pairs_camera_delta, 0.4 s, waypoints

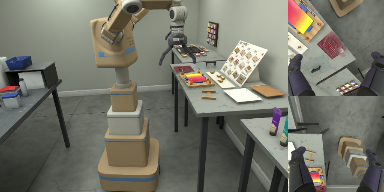R 170 -165 1065, 5 92 40, -100 5 1, 126, tips 0 -87 138, 0 87 138. L 277 -480 1826, 6 92 40, -81 -19 56, 126, tips 0 96 131, 0 -94 133. Base. Camera 1412, -6 -92 -40

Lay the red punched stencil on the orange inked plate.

R: position x=-1 y=+1 z=+0 rotation rx=+0.0 ry=+0.0 rz=-0.1 thumb thumb_x=+0 thumb_y=-1 thumb_z=+0 index index_x=+0 index_y=+0 index_z=+0 | L: position x=-1 y=+0 z=+0 rotation rx=+0.0 ry=+0.0 rz=-0.1 thumb thumb_x=+0 thumb_y=+0 thumb_z=+0 index index_x=+0 index_y=-1 index_z=-1 | base forward=+64 left=-29 turn_left=+0.2
